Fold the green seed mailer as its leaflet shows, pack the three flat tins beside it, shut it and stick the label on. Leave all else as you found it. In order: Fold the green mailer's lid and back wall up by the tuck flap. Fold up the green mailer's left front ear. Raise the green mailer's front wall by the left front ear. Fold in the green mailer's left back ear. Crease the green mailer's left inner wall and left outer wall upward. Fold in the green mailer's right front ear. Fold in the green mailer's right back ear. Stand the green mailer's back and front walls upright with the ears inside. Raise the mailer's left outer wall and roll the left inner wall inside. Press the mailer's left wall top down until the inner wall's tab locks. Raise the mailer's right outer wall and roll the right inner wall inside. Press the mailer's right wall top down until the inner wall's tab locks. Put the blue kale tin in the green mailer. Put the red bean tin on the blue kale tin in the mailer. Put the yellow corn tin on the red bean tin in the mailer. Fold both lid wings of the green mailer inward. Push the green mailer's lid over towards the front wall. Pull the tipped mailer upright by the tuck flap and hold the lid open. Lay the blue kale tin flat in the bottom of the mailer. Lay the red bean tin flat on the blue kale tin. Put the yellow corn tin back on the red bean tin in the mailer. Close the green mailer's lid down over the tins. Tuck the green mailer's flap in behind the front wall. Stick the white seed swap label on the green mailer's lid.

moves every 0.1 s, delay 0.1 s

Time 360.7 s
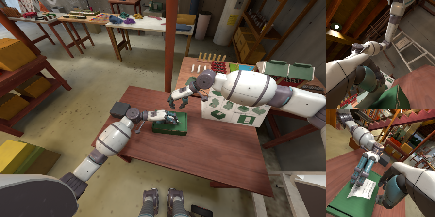C553 R521642361499600501401499516027t522534653i530582654m506582655e641573299 L515653337581559500441581500000t518441650i531440653m506435654e395647249 E500554

hold
L500498503500504500500t506491496i499509496
L500493506500511500500t506490496m501507497
L500493510500515500500t506488495i498511495m501508496
L500499511499516500500t506485494i498512495
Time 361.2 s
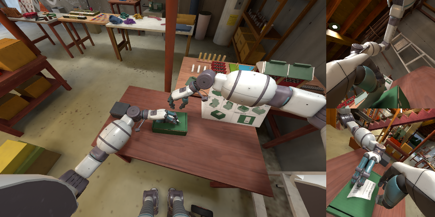C553 R521642361499600501401499516027t522534653i530582654m506582655e641573299 L515652338581559494441581504000t518441650i531440653m505434655e396646254 E500554

L500506508499512500500t507482492i498514493m501510495
L500510504500506500500t507479490i499517492m501511494
L500513500t509475488i500519490m502513493
L499513499
L498513500t511474487m502515492
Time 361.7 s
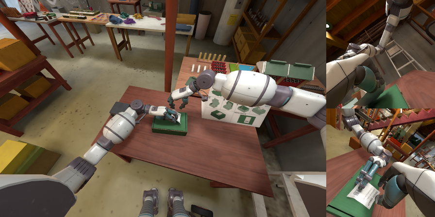C553 R521642361499600501401499516027t522534653i530582654m506582655e641573298 L515655341579558481443581514000t514441650i528442653m505432655e401644265 E500554

L497514501t510474487i499518491
L497511501
hold
L500501500
hold
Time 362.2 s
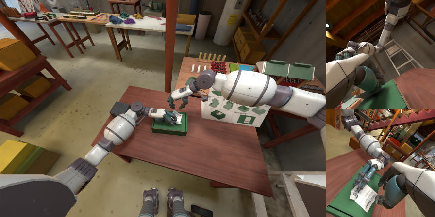C553 R521642361499600501401499516027t522534653i530582654m506582655e641573298 L514660341579558481443581514000t516440649i530443652m505432655e402645264 E500554

hold
L500494500e495497503
L500488500500499501500
L499487498500496500500
L499493496500491500500
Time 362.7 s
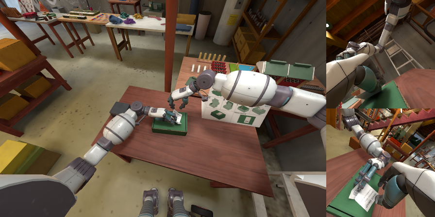C553 R521642361499600501401499516027t522534653i530582654m506582655e641573298 L514658341579559481443581514000t516441649i530443652m505432655e400644264 E500554

L499498494500488500500
L499499494500488500500
L499502494500489499500
L499505496500491499500
L499508498500495500500
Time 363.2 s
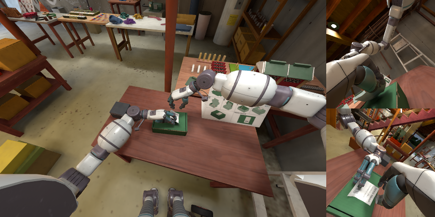C553 R521642361499600501401499516027t522534653i530582654m506582655e641573299 L513657339581559497441581502000t516441649i530443652m505432655e396647250 E500554

L500510499500498500500
L500508500
hold
L500500500
hold
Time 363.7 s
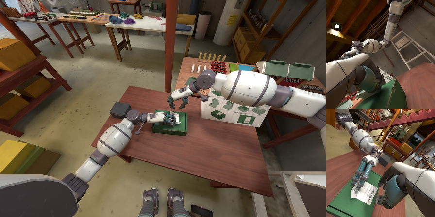C553 R521642361499600501401499516027t522534653i530582654m506582655e641573298 L513660339581559500441581500000t516441649i530443652m505432655e397647248 E500554

hold
hold
R498514499500505500500e499502500
R496527499500509500500
R495532498500510500500
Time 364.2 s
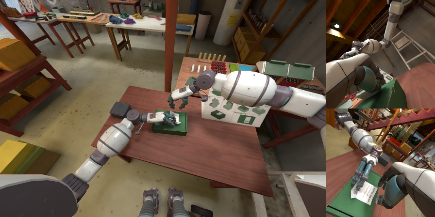C553 R521644361499600501402499518027t521534653i530582654m506582655e641573299 L513660339581559500441581500000t516441649i530443652m505432655e397647248 E500554

R495528499500508500500
R496524499
R496522500
R496518500
R497515500
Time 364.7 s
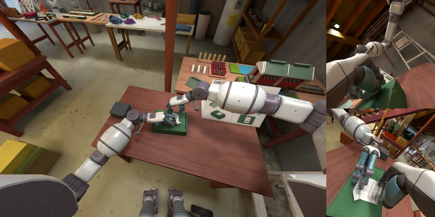C553 R518658360499600500404499529027t522534653i530582654m506582655e639580298 L513660339581559500441581500000t516441649i530443652m505432655e396647248 E500554

R498513500
R499511500500501500500
R500510499m500501499
hold
hold
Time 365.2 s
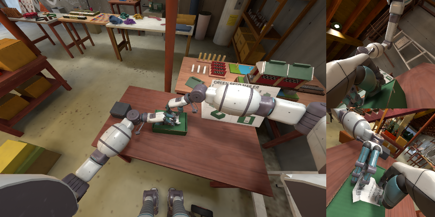C553 R517663361499600501405499530028t521534653i530583654m506582655e637582299 L513660339581559500441581500000t516441649i530443652m505432655e397648249 E500554

Ri500500501
Rt500504500i500498500m500499500
Rt501505499i500497499m500498500
Lt507480491i499513494m502512495
Lt502493497i499504498m501504498
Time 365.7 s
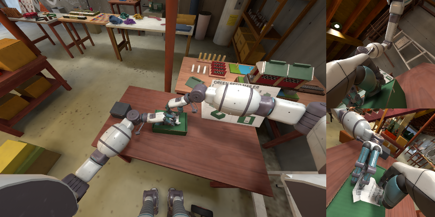C553 R517663361499600500405499530028t521534653i530584655m506582654e637582299 L513660339581559500441581500000t516441649i530443652m505432655e397648248 E500554

Lt501500500i501500500m500500499
Lt502500500m500500499
Lt502501500i501499500m500500499
Lt501502500m500500499
Lt501503500i500496500m500498499
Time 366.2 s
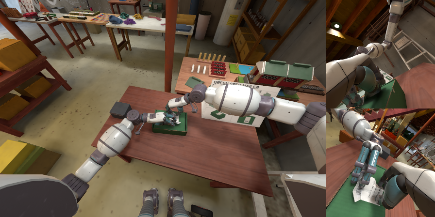C553 R517663361500600500405500530027t521535652i530583654m506581654e637582299 L513660339581559500441581500000t515442649i530442652m505429656e397648248 E500554

Lt502510502i501488501m500495499
Lt504517503i502483503m501492499
Lt505520503i502481503m501491498
Lt504518503i500488501m501496499
Li499489501
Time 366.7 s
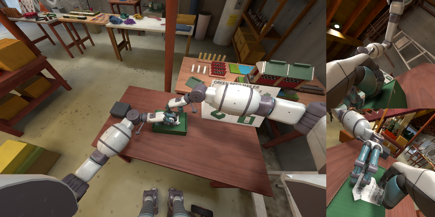C553 R517663361500600500405500530027t522535652i530583654m506581654e637582299 L513660339581559500441581500006t519451650i531430653m505421654e397648248 E500554

Lt501504502i499496501m500502501
Lt501500501i499499501
Rt500500501i500498500 Li499501500
Rt500501500i500497500
Rt500502500i500496500m500499500
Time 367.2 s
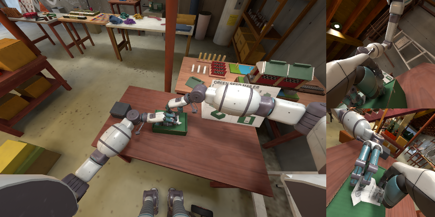C553 R517663361499600501405499530020t522540651i530581654m506580654e637582299 L513660339581559500441581500023t521464653i530420655m506421655e397647248 E500554

hold
Rt499499501i500498500 L499500501
Rt499497501i500499500m500501500 L495500501
Rm500500501 L492500501
Rt499496501 L490501501
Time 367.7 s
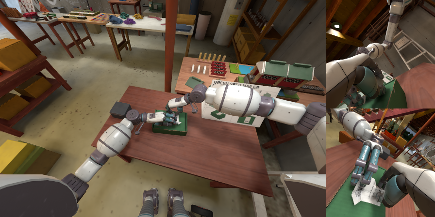C553 R517663361498600500405498530017t522542651i530580654m506580654e637582299 L512660339581559500441581500022t521463653i530421655m506421655e396647248 E500554

Rt499495501i500500501 L488501501
L486501501
Ri500501500m500501500 L485500501e489495498
Rt499496501 L484500501
L483500501m501502499
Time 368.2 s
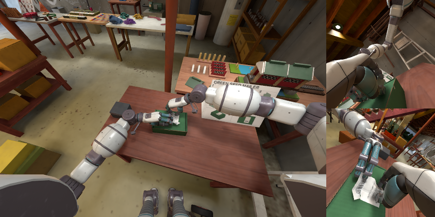C553 R517663361498600501405498530020t522539652i530580655m506580654e637582299 L506660339581559500441581500023t521463653i530421654m505420655e392646246 E500554

L483500501i500499500
L483500501
L483500500i500498500m500504498
L484500500i500497501
L489499500m501506497
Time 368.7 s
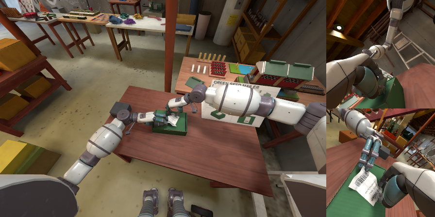C553 R517663361499600500405499530021t524539652i530582654m506580654e637582299 L497660339581559500441581500023t521463653i530423654m506417656e388644244 E500554

Li500496501m501507497
Rt499497501m500502500 Lm500501500
L501501501m500498501
hold
Rt499498501 Lm500498501
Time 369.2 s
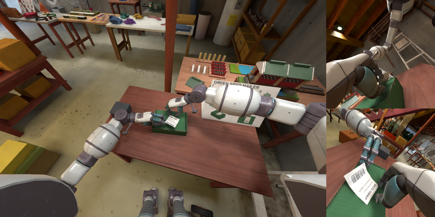C553 R517663361499600500405499530023t523538652i530582654m506581654e637582299 L494660339581559500441581500022t521463653i530419655m506423653e387643244 E500554

Rt499499501i500498500m500499501 L501501501i500501500
Rm500499500
hold
Rt499498500i500499500 Li500501500
hold
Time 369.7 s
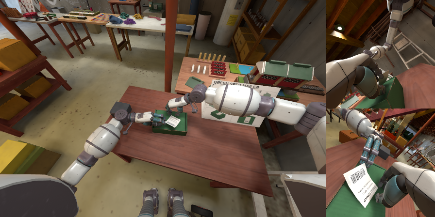C553 R517663361499600500405499530022t523538652i530581654m506581654e637582299 L494660339581559500441581500023t521463653i530420655m506421654e387643244 E500554

Rt499497501m500501501
Rt499497501i501500500 Li501501499
hold
hold
Ri500501500
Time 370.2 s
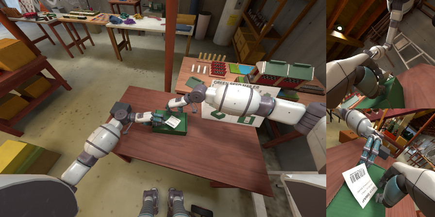C553 R517663361499600500405499530022t523538652i530581654m506581654e637582299 L494660339581559500441581500022t521463653i530421654m506421654e387643244 E500554

Li499500500
Rm500501500
R502504500 Li499500501
R502496500e502494501
R502487500500499500500 L501500501500498500500
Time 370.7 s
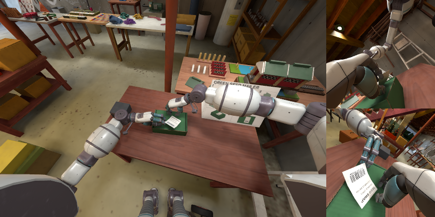C553 R517663361499600500405499530022t523539652i530582654m506582654e637582299 L494660339581559500441581500022t521463653i530421654m506421654e387643244 E500554

R502479502501498500500t499497500 L502497499500493500500
R503478502500496500500 L503497496500489500500
R505478504499494500500 L503498494500488500500i500499500
R506481506499493500500 L503499495500488500500e498501473
R504492504 L503500496500487500500e500501473
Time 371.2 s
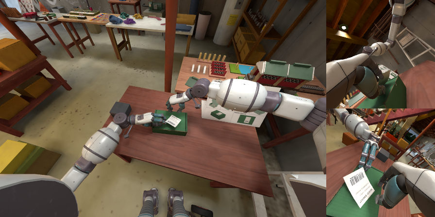C553 R519652362499600501403499523027t521534653i530582654m506582654e639576300 L496658338580559512442581491022t521463653i530421655m506421654e386644233 E500554

L503501497500487500500e503502472
R500502500500500500500 L504501496500487499500
L505500496501488499500i501500499
R500501499 L505501495501488500500
L503501497500490500500
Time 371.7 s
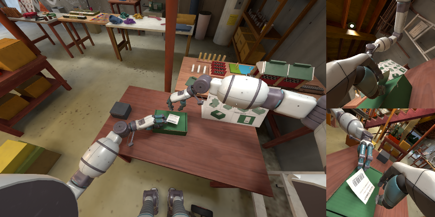C553 R520651363499600501402499521027t521534653i530582654m506582654e639576300 L497659337576559528445581479022t521463653i530421655m506421654e388645222 E500554

L501501498500494500500
hold
Li499501500
Li499501501
hold
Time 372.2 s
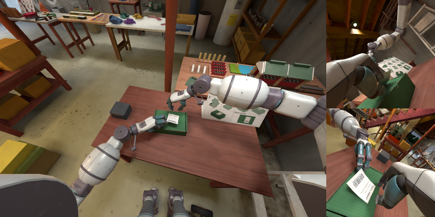C553 R520651363499600501402499521027t521534653i530582654m506582654e639576300 L498659337573559535447581474022t521463653i530421654m506421654e390646216 E500554

hold
R500501500 L501501499
hold
hold
hold
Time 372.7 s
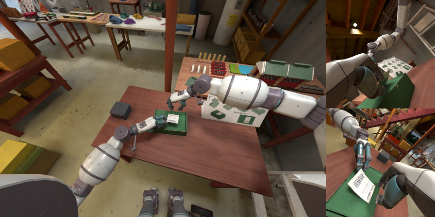C553 R520651363499600501402499521027t521534653i530582654m506582654e639576300 L498659337573559535447581474022t521463653i530421655m506421654e390646216 E500554

L501501500500498500500t500496500i500505500m500503500
L502501500500497500500t500494500i500506500m500505500
L503501500500497500500i500507500
L503501501500496500500t500495500m500505500
L503502502t500496500m500505500e500500498
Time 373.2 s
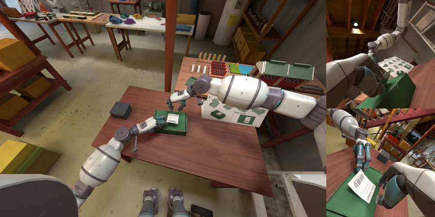C553 R520651363499600501402499521027t521534653i530582654m506582654e639576300 L499659337572559538448581473012t521458653i530427655m506425654e391646214 E500554

L502502501500498500500t500497499i500504499m500501500
R500501500 L501503501t501491497i500507498m500502499
L502504500t500499500i500500499m500501500
L501505501
L501504501i500496501
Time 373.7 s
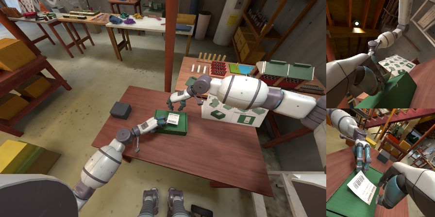C553 R520651363499600501402499521027t521534653i530582654m506582654e639576300 L500660338570559540449581471000t522451652i530433654m506429654e392647214 E500554

L500503500i501497501
hold
hold
hold
Li500501500
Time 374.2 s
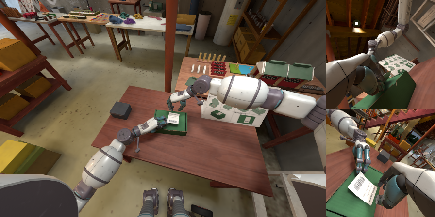C553 R520651363499600501402499521027t521534653i530582654m506582654e639576300 L500661338570559540449581471005t521454653i530428655m506429654e393647214 E500554

hold
Li499501500
L500499500
hold
L500500500i500501500
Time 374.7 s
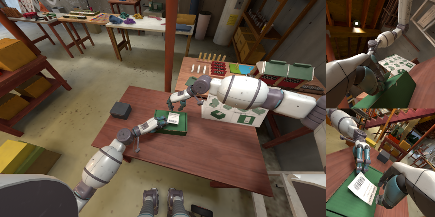C553 R520651363499600501402499521027t521534653i530582654m506582654e639576300 L500661338570559540449581471004t521454653i530429655m506429654e393647214 E500554

hold
R500501499
R498509496500502502500
R495518493501503503500
R495522492501504504500
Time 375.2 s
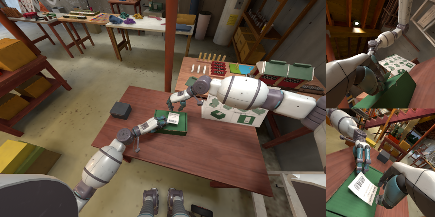C553 R519652362498600501402498522027t521534653i530582654m506582654e639577299 L500661338570559540449581471004t521454653i530430655m506429654e393647214 E500554

R495520493501503503500
R497516495500502502500
R498512498
R500510499
R500510499 Li500499500
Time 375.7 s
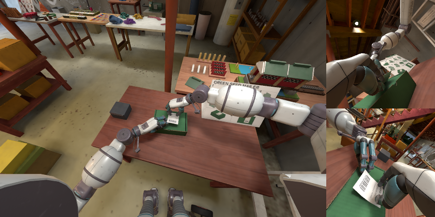C553 R517662360494600501404494526027t521534653i530582654m506582654e639582296 L500661338570559540449581471004t521454653i530430655m506429654e393647214 E500554

R500509499e499501501
Rt500499501
hold
R500507500t501502500i500498500m500499500
R500503499t501506499i500496499m500498500 Li500501500
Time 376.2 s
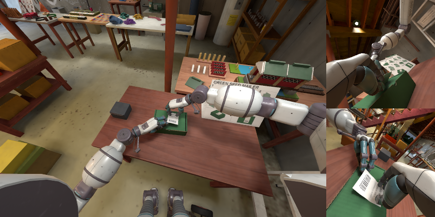C553 R517663360495600501404495526027t521535653i530582654m506582654e638582298 L500661338570559540449581471004t521454653i530429655m506429654e393647214 E500554

R500497496
R498494489
R498493484t500495501i500504501m500502500
R498500487
R499507494
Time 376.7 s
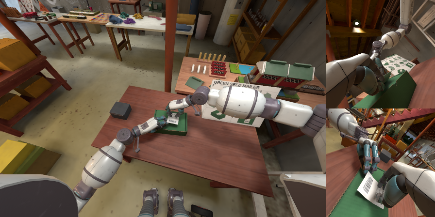C553 R517661355494600501404494526020t521539652i530579654m506581654e640581295 L500661338570559540449581471004t521454653i530430655m506429654e393647213 E500554

R500510499 Li500500499
R500509501
R501509500
Rt499498501 Li500499500
hold
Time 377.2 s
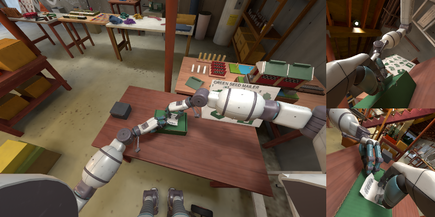C553 R516663354494600501404494526026t522535652i530582655m506582654e640582295 L500661338570559540449581471004t521454653i530430654m506429654e393647214 E500554

Rt499497501 Li500500501
Rt499496501
hold
R500508501501500501500
Rt499495501 L498499499
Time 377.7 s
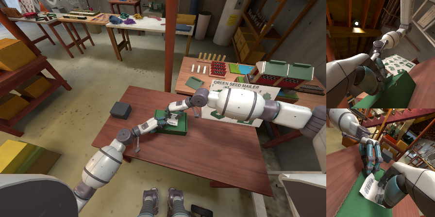C553 R516663354495600501404495526026t522536653i530582655m506582654e640582295 L500661338570559540449581471004t521454653i530430655m506429654e393647214 E500554

Rt498495502 L496499497
R501508500t498495502 L495500496
Rt498494502 L496500496
L495499495
L494499494
